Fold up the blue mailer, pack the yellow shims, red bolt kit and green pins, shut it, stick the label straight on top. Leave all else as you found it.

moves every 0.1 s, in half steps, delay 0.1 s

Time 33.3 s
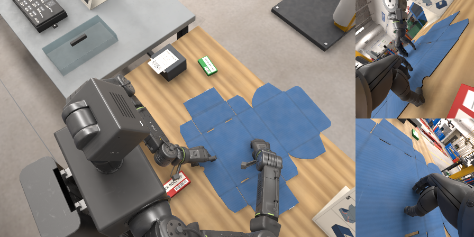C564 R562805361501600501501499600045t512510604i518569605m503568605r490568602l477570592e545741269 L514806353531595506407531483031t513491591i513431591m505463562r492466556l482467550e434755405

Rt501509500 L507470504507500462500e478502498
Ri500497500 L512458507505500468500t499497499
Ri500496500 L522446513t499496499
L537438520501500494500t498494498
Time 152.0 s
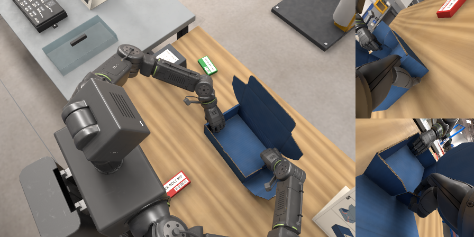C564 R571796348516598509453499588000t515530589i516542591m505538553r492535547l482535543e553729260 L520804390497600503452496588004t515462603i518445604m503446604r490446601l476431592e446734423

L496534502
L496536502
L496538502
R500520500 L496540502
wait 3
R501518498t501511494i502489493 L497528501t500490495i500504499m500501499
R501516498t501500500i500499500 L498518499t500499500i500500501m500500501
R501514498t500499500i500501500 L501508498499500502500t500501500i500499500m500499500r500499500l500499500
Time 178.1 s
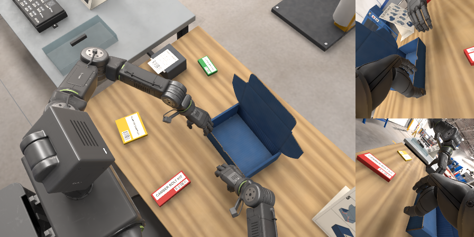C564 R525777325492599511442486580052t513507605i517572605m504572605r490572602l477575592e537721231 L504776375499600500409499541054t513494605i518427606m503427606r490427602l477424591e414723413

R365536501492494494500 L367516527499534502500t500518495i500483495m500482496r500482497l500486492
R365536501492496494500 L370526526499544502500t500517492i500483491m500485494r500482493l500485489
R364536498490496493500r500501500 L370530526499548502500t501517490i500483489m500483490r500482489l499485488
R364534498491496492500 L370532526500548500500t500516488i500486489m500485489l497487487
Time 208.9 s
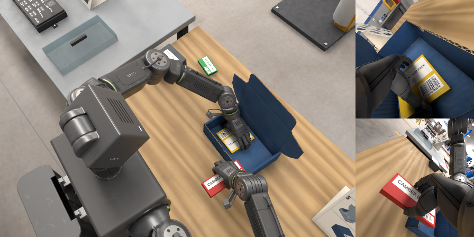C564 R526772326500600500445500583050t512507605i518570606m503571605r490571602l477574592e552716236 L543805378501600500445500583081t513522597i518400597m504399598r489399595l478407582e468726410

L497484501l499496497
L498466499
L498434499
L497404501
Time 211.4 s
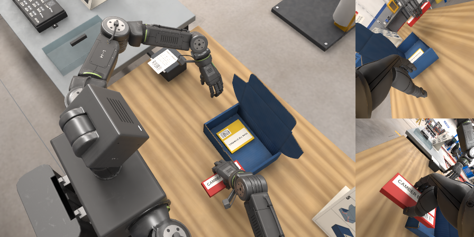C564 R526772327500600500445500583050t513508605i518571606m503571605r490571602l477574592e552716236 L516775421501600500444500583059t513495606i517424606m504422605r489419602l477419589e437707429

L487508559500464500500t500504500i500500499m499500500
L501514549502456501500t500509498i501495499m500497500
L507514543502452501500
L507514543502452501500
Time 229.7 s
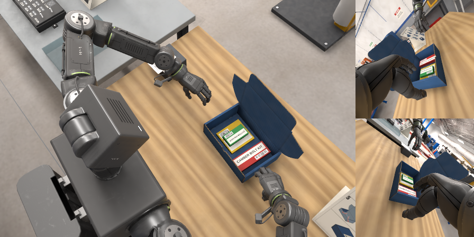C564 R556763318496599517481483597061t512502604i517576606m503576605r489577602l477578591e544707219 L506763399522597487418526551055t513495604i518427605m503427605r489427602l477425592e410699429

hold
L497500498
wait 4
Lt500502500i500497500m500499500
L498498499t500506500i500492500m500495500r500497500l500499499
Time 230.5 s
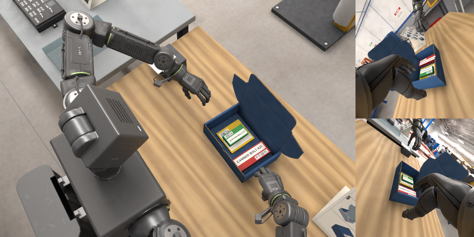C564 R556763318497599517481483597061t512502604i517576606m503576605r489577602l477578591e544707219 L505763399522597487418526551055t513495604i518427605m503427605r489427602l477425592e410699428

Lt500512500i500490501m500489501r501492501l500495498
Lt500514499i500487499m500485500r501487500l500491496
hold
Lm500493499r500491499l499490495
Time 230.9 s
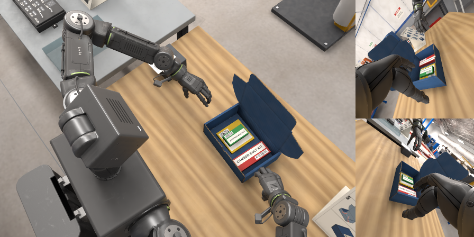C564 R556763318497599517481483597061t512502604i517576606m503576605r489577602l477578591e544707219 L505762399522597487418526551081t512507604i518414605m503415606r490417603l477421590e410699429

Ll499492496
Ll499494497
Ri500501500 Ll499496498
Rt514508501i501508498m501503500r500501500
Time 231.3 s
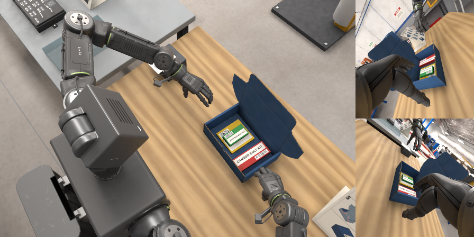C564 R556763318497599517481483597061t512502604i517576606m503576605r489577602l477578591e544707219 L505762399522597487418526551081t513510603i518412605m503410605r490410602l477413586e410699428

Rt536527496i502519495m501513500r500508499l499502499
Rt547548482i504535484m500533495r499521496l496509496
Rt534563467i504531483m500541488r497537486l492518489
Rt499564460i503523483m500534485r497533485l491522483
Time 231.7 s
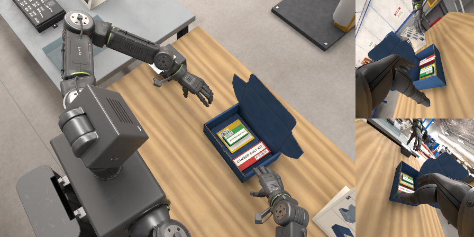C564 R556763318497599517481483597054t555533597i520602597m503598605r489591601l475583588e544707219 L505762399522597487418526551081t513510603i518412605m503410605r490410602l476412586e410699428

Rt486544471i501512489r497519488l493515487
Rt487520486m500509492r499508493
Rt494506495i500503497m500506493r499504495
R496494502500502500500t497502500i500502498r499505495l499502497 Lt500493501i500503501m500503500r500503500l500502501
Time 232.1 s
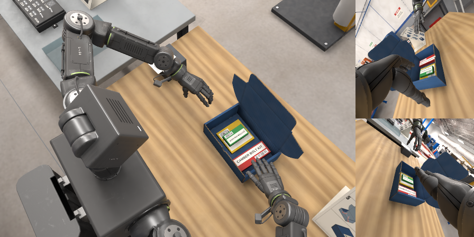C564 R556763318497599517481483597023t550586562i522619583m503625590r486618586l467601575e544707219 L505762399522597487418526551081t513510603i518412605m503410605r490410602l476412586e410699428

R489472524500514500500 L498500499499500502500t500491501i500505501m500505500r500506500l500504502
R479446546500530500500l500502498 L500500500m500505500l500503502
R472428563500540500500 Lt500494500i500503500m500505500r500505500
R470420571501544498500 Lt500495500i500499499m500505500r500506500
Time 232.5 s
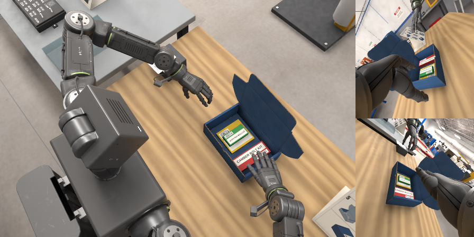C564 R554758323498599516491484598024t547587562i522621581m503628585r485622582l467601574e545707220 L506763399522597487418525551072t513502604i517419607m503415605r490416602l476415588e410699429

R469416573503546499500l500502498 Lt500494500m500505500r500506500l500503501
R470416574503546499500l500502498 Lt500494500i500497498m500505500r500506500l500504502
R469416573503546499500l499502498 L499498497t500493500i500497498m500505500r500506500l500502501
R469416573503546499500 Lt500494500i500493498m500505500r500506500l500502501
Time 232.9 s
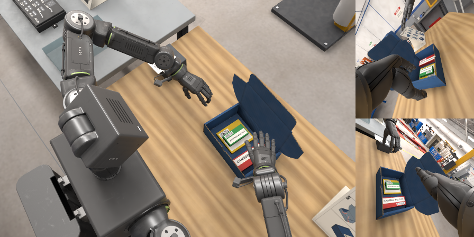C564 R549744335503599516517484597024t547587562i522621581m503628585r485622582l467604571e551708229 L506763399522597486418525551062t513495604i517421607m503421605r490423602l476418589e410699429

R470416571503546499500e543496620 Lt500495500i500492498m500505500r500505500l500503501
R470416571501546498500e544464630 Lt500496500m500505500r500505500l500504502
R469416573501546498500l501499501e538426638 Lt500496500m500505500r500505500l500506502
R474422572500544500500e529380630 Lt500496500m500505500r500505500l500505501
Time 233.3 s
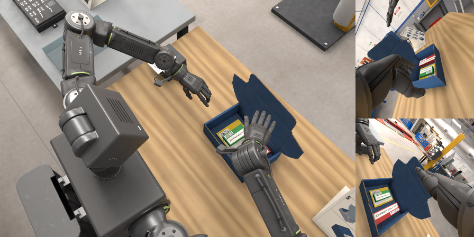C564 R545730348507599515543483589024t547587562i522621581m503628585r485622582l466604570e558708248 L506763399522597486418525551056t513489604i517414605m503427605r490429602l477423591e410699429

R507452569495540504500e513372600 Lm500505500r500505500l500506500
R548488565488534507500e500386577 Lt500497500m500505500r500505500l500504500
R582518561485530512500e492416562 Lt500497500m500505500r500505500l500504500
R595530556484526513500e488434557 Lm500505500r500505500l500505500
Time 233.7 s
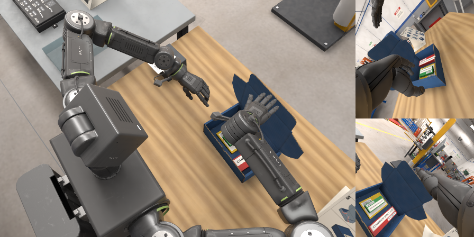C564 R547723360507599509562488577024t547587562i522621581m503628585r485622582l467603571e562688267 L505763399522597486418526551050t513485604i517413605m503433605r490436602l477430592e410699429

R574524537489518509500e491458539 Lt500497500m500505500r500505500
R541514518e495478518 Lt500497500m500505500r500505500l500504500
Lm500505500r500504500l500504500
R502500497 Lt500497500m500505500r500504500l500505500
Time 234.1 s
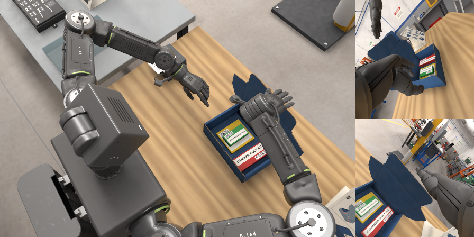C564 R558727367503600502570497571024t547587562i522621581m503628585r485622582l467603571e560679275 L506763399522597486418526551044t513482604i517413605m503439605r490442602l477435592e410699429

Lt500497500m500505500r500504500l500504500
Lt500497500m500505500r500504500l500505500
Lt500497500m500505500r500504500l500505500
Lt500497500m500505500r500504500l500505500
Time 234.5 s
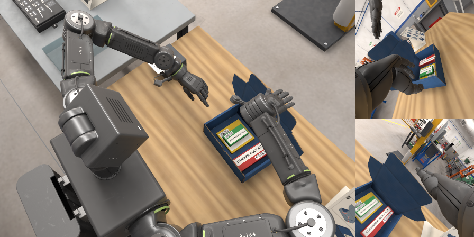C564 R558727366503600502570496571024t547587562i522621581m503628585r485622582l467603571e560679275 L506763399522597486418526551037t513479604i517413605m503445605r490446602l477441592e410699429

R499500497 L502500497t500496500m500505500r500504500l500505500
Lm500505500r500505500l500505500
Lt500497500m500505500r500505500l500505500
Lt500497500m500505500r500505500l500505500
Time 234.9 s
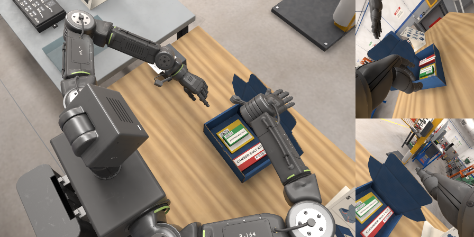C564 R558727367503600502570496571024t547587562i522621581m503628585r485622582l467603571e560679275 L506763399522597486418526551031t513475604i517413605m503451605r490451602l477447592e410699429

L499498497t500496500m500505500r500505500l500505500
Lt500496500m500505500r500504500l500505500
Lt500496500l500505500
Lt500496500
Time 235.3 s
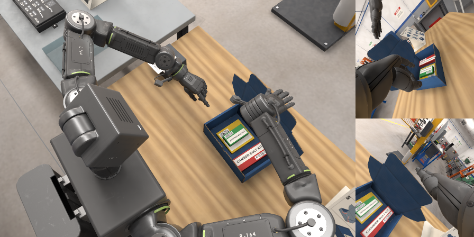C564 R558727367503600502570496571024t547587562i522621581m503628585r485622582l467603571e560679275 L506763399522597486418526551024t513471605i517413605m503457605r490457602l477453592e410699429

Lt500496500
R499500497 Lt500496500
R499512497 Lt500496500
R498530496502500501500 Lr499498500l499499500
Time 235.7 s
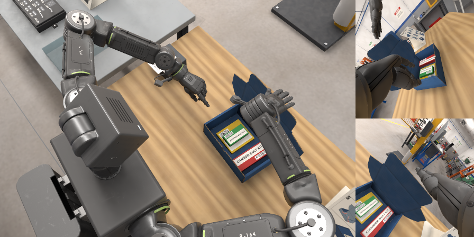C564 R559727367503600502570496571024t547587562i522621581m503628585r485622582l467603571e560679275 L506763399522597486418526551019t513467605i517413605m503459605r490458602l477456592e410699429

R493542493 Lt500493497i500505501m500502499r500484500l500484500
R487544487 Lt499499500i500501500m501500500r499489500l499488500
R472540477 Lt499499500i500504500m501500500r500504500l501503500
R456536468504502498500e502508489 Li500503500r500505500l501507499
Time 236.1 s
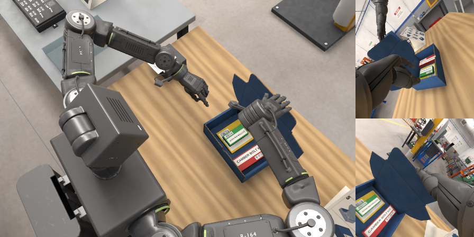C564 R557734366502600503570496571024t547587562i522621581m503628585r485622582l467603571e560683274 L506763399522597486418526551014t513463604i517416606m503459605r489447602l476444592e410699429

R449544464508502491500e501500491 Li500505500r501506500l501507499
R451554465514500486500e502510489 Li500504500m499500500r501505500l500505499
R461564472520500480500i501498503 Li500504500
R470572480523500477500r500501499 Li500504500
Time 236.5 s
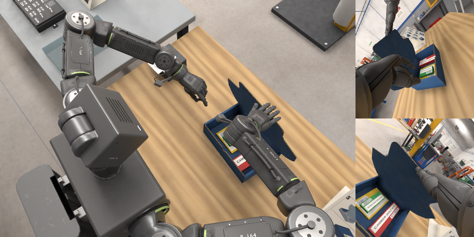C564 R550742361509599509570487570025t547587562i522622579m503628585r485622582l467603571e561684272 L506763399522597486418526551012t513464604i517422606m504458606r490456603l477454591e410699429

R482578488520500480500i500497504 Li500504500
R494588494513500487500i500496505 Li501504500
R508596503509500494500t498501500e497566512 Li501504500
R516592508509500494500i500495506r501499501 Li500504500
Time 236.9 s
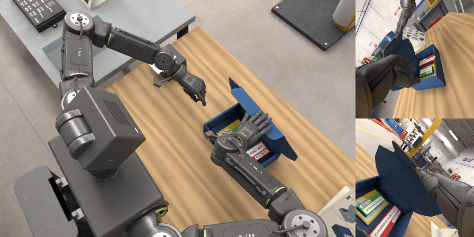C564 R547753359521595521567470568026t548586563i523623579m503628585r485623580l467604571e561694272 L506763399522597486418526551009t513464604i518426606m503458606r490458603l477456591e411699429

R516586508511500491500t498502498i500494507m500501500r501498501l499498502 Li500504500
R518590509512500489500i500494508r501497504l499497503 Li500504500
R525586517513500487500t497503497i500492510m501495507r501496505l500496505 Li500504500
R533578522516500487500t499500500i499493507m501492511r500494507l500500501 Li500504500
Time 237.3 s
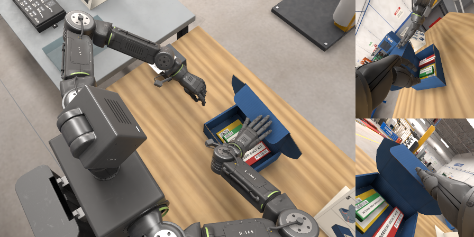C564 R550766361530591530564458564028t547588562i523621580m503636576r485627575l466603571e560705274 L506763399522597486418526551007t513464604i518431606m503458606r490458603l477456591e411699429

R528554519511500491500m501492511r500494506 Li500505500
R518528509i500501499m500490512r500495505 Li500505500
Rt501500500i500504496m500492510 Li500506500
Rt501500500i500504496m499491510r500498503 Li500506500
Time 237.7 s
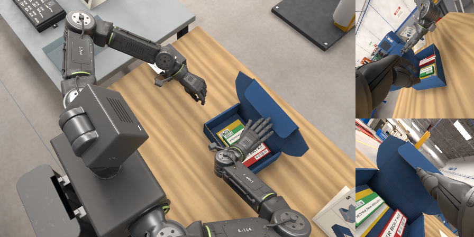C564 R554774365535586536561450562024t546587562i522617585m504631583r486620582l466603572e558714275 L506763399522597486418526551004t513464604i518437606m503458606r490458603l477456591e411699429

R501504498499500502500r500501500 Li500506500
Li500506500
Rt501500500m499494506 Li500506500
R504502498r500501499 Li500506500
